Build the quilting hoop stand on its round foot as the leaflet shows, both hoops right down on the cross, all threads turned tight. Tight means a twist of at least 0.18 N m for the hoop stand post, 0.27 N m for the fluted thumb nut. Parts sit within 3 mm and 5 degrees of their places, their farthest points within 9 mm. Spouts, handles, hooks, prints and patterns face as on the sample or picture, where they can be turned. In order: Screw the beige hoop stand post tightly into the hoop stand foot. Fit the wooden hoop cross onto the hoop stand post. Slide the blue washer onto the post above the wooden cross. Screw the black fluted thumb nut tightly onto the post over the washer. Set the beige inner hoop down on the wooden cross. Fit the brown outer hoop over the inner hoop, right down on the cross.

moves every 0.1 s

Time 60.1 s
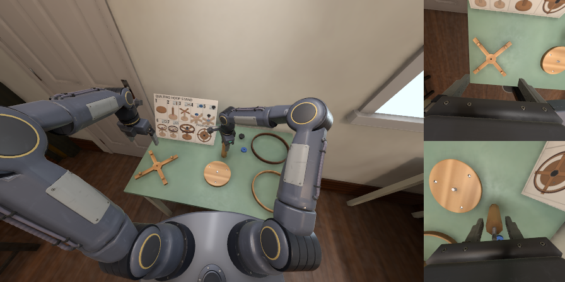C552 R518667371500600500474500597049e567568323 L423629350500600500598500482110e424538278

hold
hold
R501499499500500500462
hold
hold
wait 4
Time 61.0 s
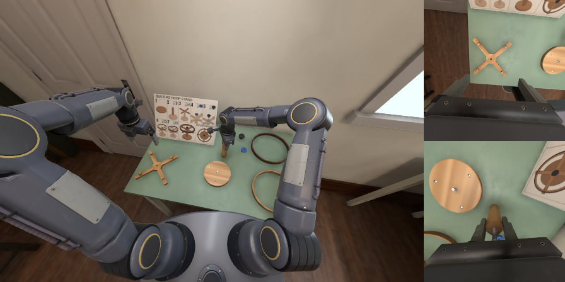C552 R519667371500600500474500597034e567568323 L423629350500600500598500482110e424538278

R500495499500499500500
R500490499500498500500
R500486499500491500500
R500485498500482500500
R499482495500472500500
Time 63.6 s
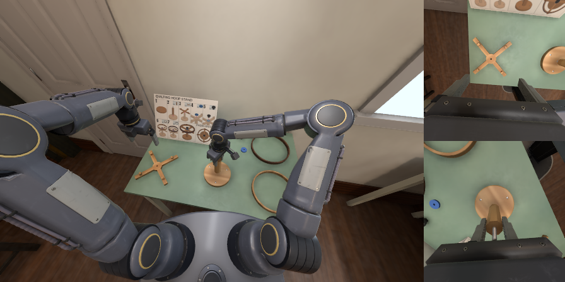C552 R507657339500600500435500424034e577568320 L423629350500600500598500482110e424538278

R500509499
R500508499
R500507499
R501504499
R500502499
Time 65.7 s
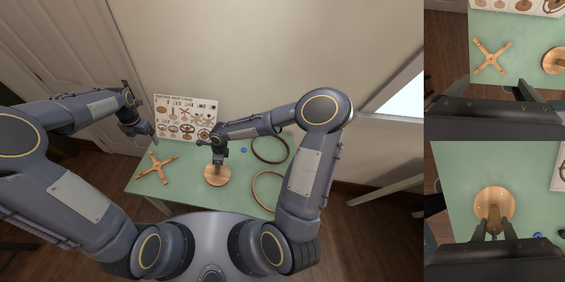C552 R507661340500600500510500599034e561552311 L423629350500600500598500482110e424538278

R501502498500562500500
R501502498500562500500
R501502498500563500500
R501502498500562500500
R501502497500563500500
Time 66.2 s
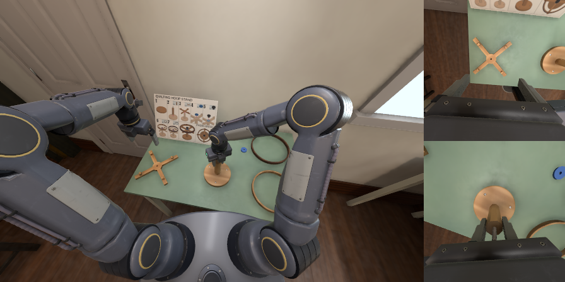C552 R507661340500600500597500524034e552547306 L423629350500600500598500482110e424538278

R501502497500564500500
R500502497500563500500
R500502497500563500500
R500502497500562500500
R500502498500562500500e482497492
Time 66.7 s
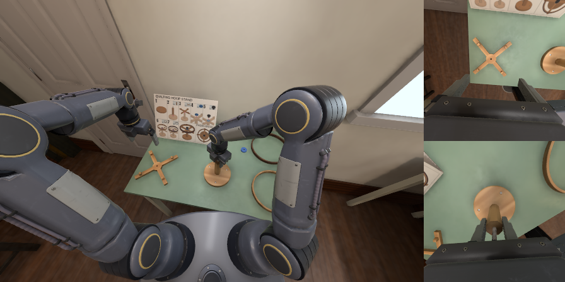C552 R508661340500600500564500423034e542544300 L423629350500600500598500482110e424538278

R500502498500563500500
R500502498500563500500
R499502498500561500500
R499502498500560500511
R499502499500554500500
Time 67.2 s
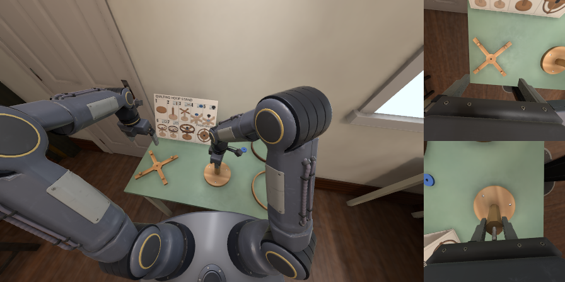C552 R508661339500600500458500409034e531542295 L423629350500600500598500482110e424538278

R500502499500543500500e476502491
R500502499500526500500
R500500499500510500500
hold
hold
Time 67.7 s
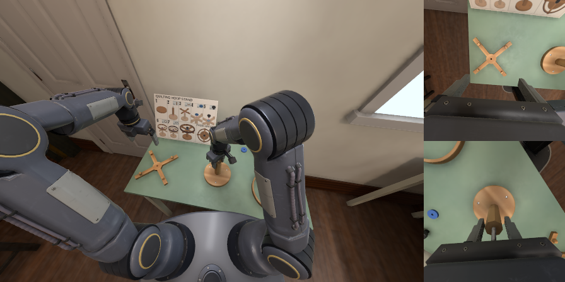C552 R507662339500600500425500434045e525543292 L423629350500600500598500482110e424538278

hold
hold
R501500499500487500500
R501499499500474500500
R501499499500459500500
R501499499500448500500
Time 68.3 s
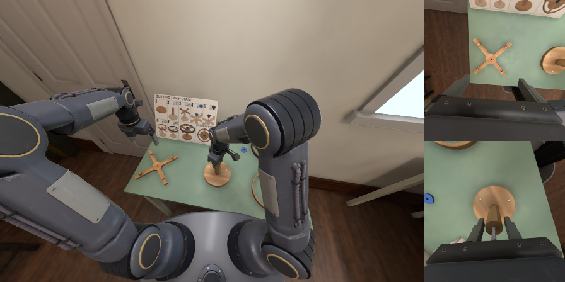C552 R507661339500600500452500412045e529543294 L423629350500600500598500482110e424538278

R501499499500442500500
R501499499500442501500
R501499499500441501500
R501499499500441500500
R501499499501441500500
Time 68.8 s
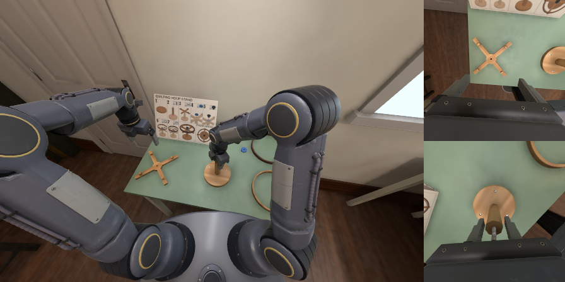C552 R508661339500600500554500416045e540543299 L423629350500600500598500482110e424538278

R501499499500441500500
R501499499500442500500
R500499499500441500500
R500500499500441500500
R500500499500441500500
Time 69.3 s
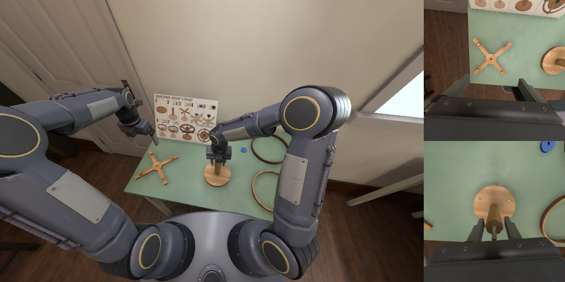C552 R508661339500600500600500508045e549546304 L423629350500600500598500482110e424538278

R501500499500440500500
R501500499500440500500e519510512
R501500499500441500500
R501499499500442500500
R500499499500441500500
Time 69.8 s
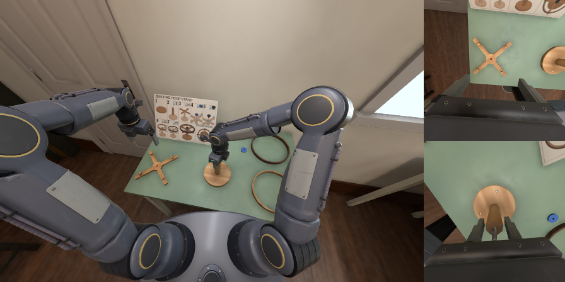C552 R508661339500600500540500592045e558550309 L423629350500600500598500482110e424538278

R500500499500441500500
R500500499500442500500
R501500499500440500500
R501499499500441500500
R500499499500440500500
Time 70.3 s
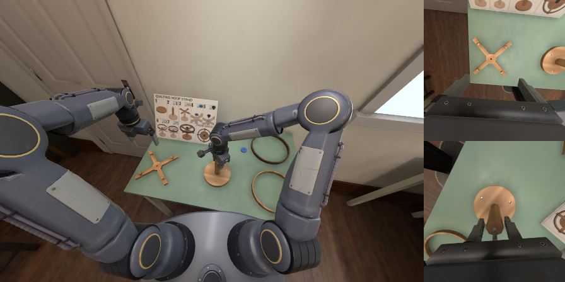C552 R508661339500600500438500579045e565556314 L423629350500600500598500482110e424538278

R500500499500440500500e515515510
R500500499500440501500
R501499499500441501500
R501499499500440500500
R500500499501441500500
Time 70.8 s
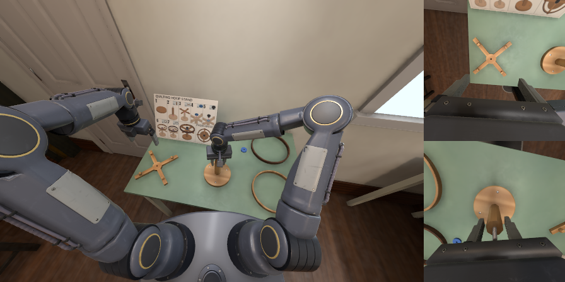C552 R508661339500600500402500481045e572563318 L423629350500600500598500482110e424538278

R500500499501443500481
R501500499500453500500
R500499499500466500500
R500499499500481500500
R500499499500496500500
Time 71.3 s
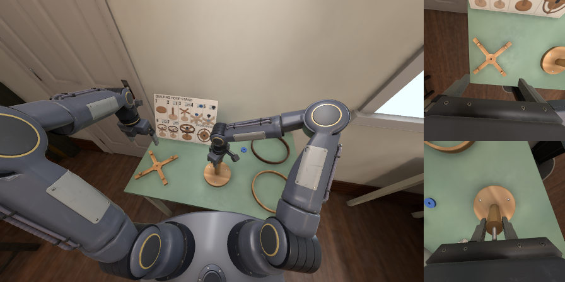C552 R507661339500600500440500420034e575568320 L423629350500600500598500482110e424538278

R500500499500517500500e499500500
R500500499500535500500
R500500499500549500500
R500500499500558500500
R500500499500560500500
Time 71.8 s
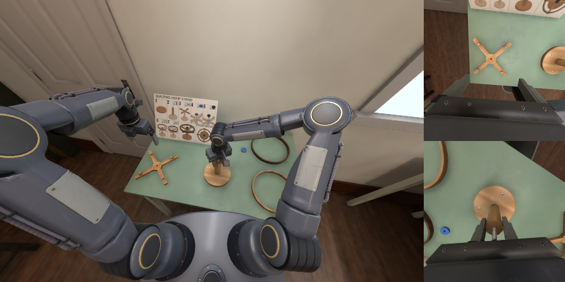C552 R507661339500600500404500474034e572564318 L423629350500600500598500482110e424538278

R501500499500561500500
R501500499500561500500
R501500499500562500500
R501500499500562500500e489489494
R501500499500562500500
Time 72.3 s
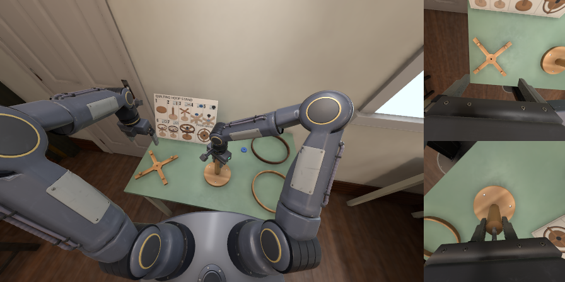C552 R507661339500600500434500575034e566556314 L423629350500600500598500482110e424538278

R501500499500561500500
R501500499500561500500
R501500498500563500500
R501500498500561500500
R501500498500561500500
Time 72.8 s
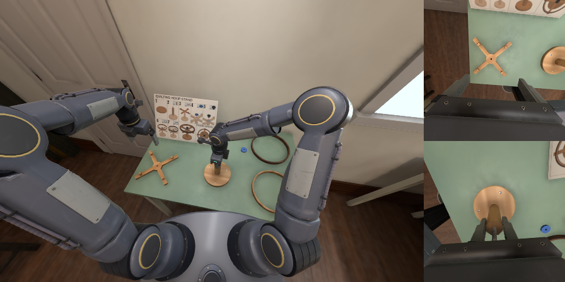C552 R507661339500600500539500592034e558550309 L423629350500600500598500482110e424538278

R501500498500561500500
R501500498500561500500
R501500498500561500500
R501500498500560500500
R501500498500561500500e485495492
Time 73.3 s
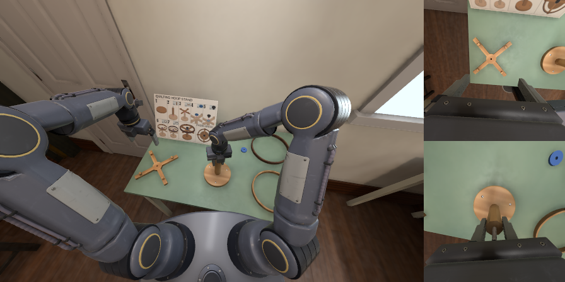C552 R508661339500600500600500505034e549546304 L423629350500600500598500482110e424538278

R501500498500562500500
R501500498500563500500
R500500498500562500500
R500500498500561500500
R500500498500561500500
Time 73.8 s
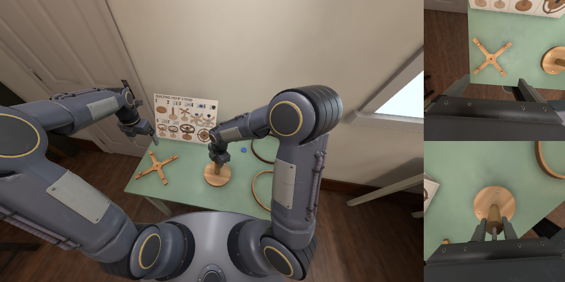C552 R508661339500600500547500412034e539543299 L423629350500600500598500482110e424538278

R500500498500561500500
R500500498500561500500
R500500498500559500511
R500500498500553500500
R500500499500545500500
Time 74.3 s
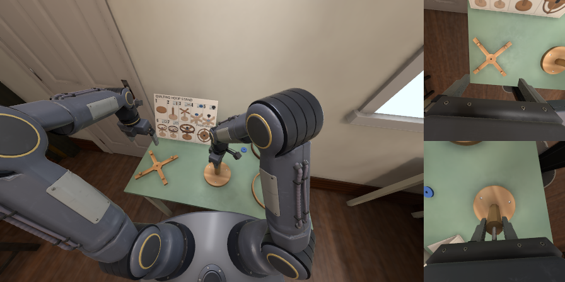C552 R508661339500600500445500417034e527542293 L423629350500600500598500482110e424538278

R500500499500526500500
hold
hold
hold
hold
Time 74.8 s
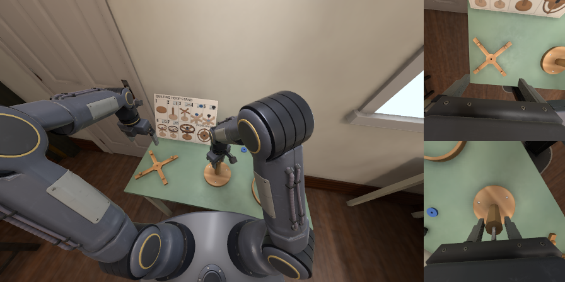C552 R507662339500600500427500432045e525543291 L423629350500600500598500482110e424538278

R501499499500485500500
R501499499500468500500
R501499499500453500500
R501500499500443500500
R501500499500440500500
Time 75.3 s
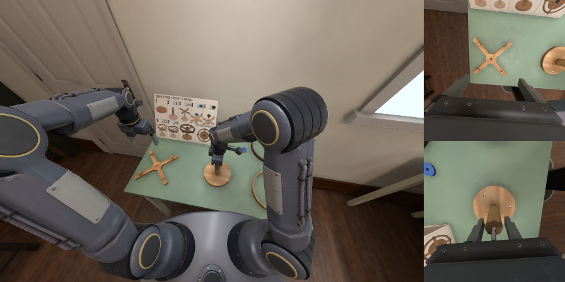C552 R508662339500600500492500400045e531543295 L423629350500600500598500482110e424538278

R501499499500439500500
R501499499500439500500
R501499499500438500500
R501499499500438500500
R501500499500438500500
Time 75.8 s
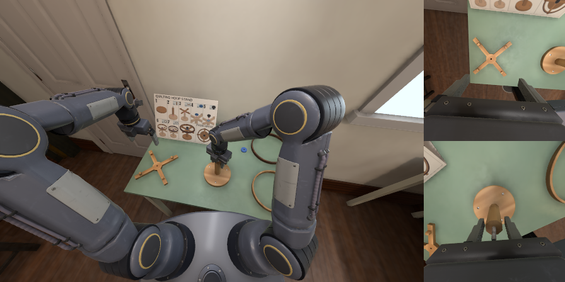C552 R508661339500600500586500450045e542544300 L423629350500600500598500482110e424538278

R501500499500440500500
R500500499500439500500
R500499499500439500500e521509513
R501499499500440500500
R501500500500438500500
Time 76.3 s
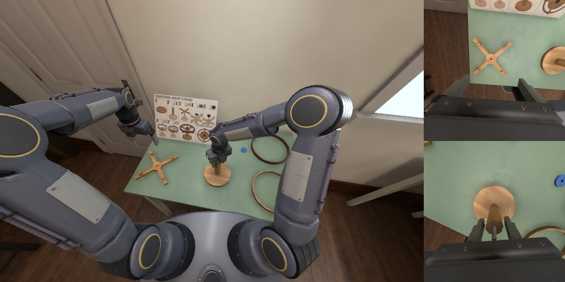C552 R508661339500600500583500555045e553547306 L423629350500600500598500482110e424538278

R501500499500438500500
R500500499500439500500
R501499499500438500500
R500499499500439500500
R500499499500439500500
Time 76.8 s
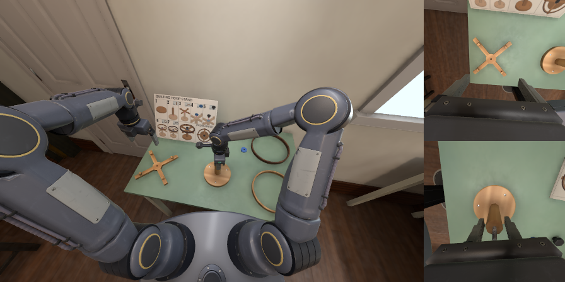C552 R507661339500600500486500599045e561552311 L423629350500600500598500482110e424538278

R500500499500439500500
R501500499500439500500
R501500499500439500500
R500500499500439500500
R500500499501438500500
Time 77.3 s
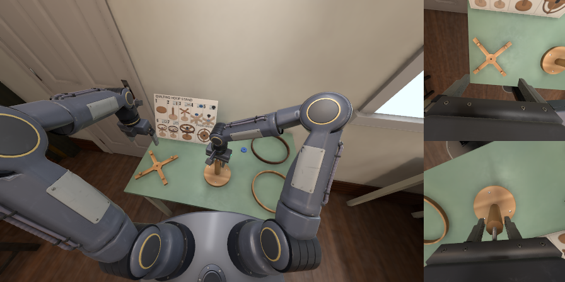C552 R508662339500600500409500541045e568559316 L423629350500600500598500482110e424538278

R501499499501439500500e515516509
R501499498500437500500
R501499499500439500481
R500500499500449500500
R500500499500459500500
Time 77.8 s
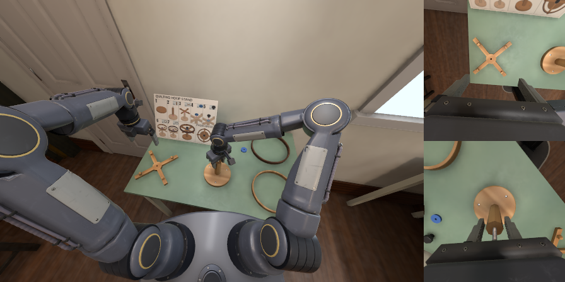C552 R508662339500600500424500435038e574566320 L423629350500600500598500482110e424538278

R500500499500476500500
R500499499500494500500
R500499499500515500500
R500499499500533500500
R500499499500547500500
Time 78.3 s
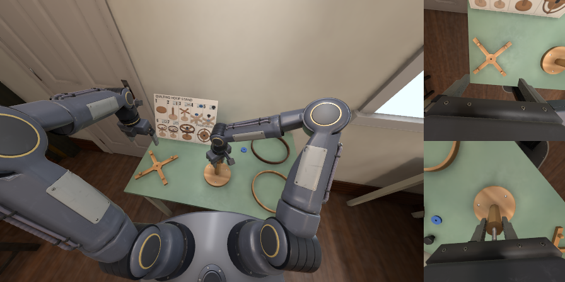C552 R508662339500600500414500450034e574566319 L423629350500600500598500482110e424538278

R500499500500556500500
R501499500500560500500e491489494
R501499500500561500500
R501499500500561500500
R501499500500563500500
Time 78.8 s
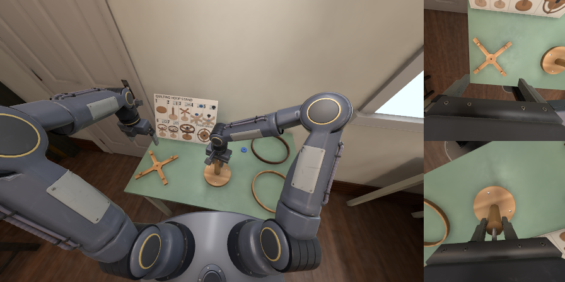C552 R507662339500600500416500554034e568559316 L423629350500600500598500482110e424538278

R502499500500562500500
R502499500500562500500
R502499499500562500500
R502499499500562500500
R502499499500561499500
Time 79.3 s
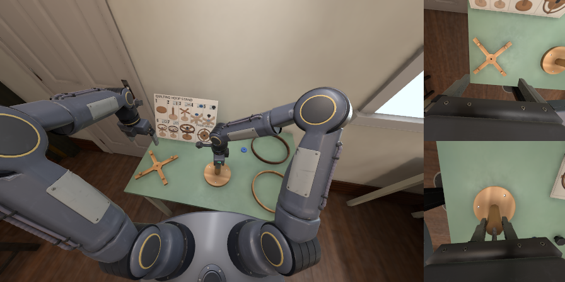C552 R507662339499600500511500599034e561552311 L423629350500600500598500482110e424538278

R502499498500562499500
R502499498500562500500
R502499498500561500500e487493493
R502499498500562500500
R502499497499562500500
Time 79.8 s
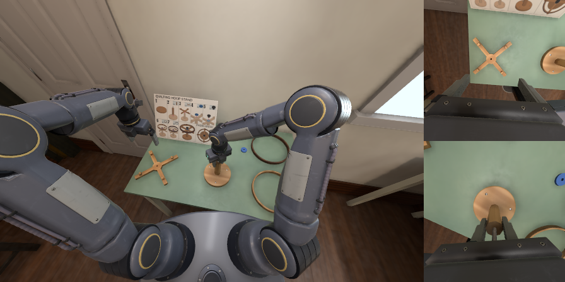C552 R507662340500600500595500532034e552548306 L423629350500600500598500482110e424538278

R502499497499562500500
R501499497499561500500
R501499497500560500500
R501499497500562500500
R501499497500562500500
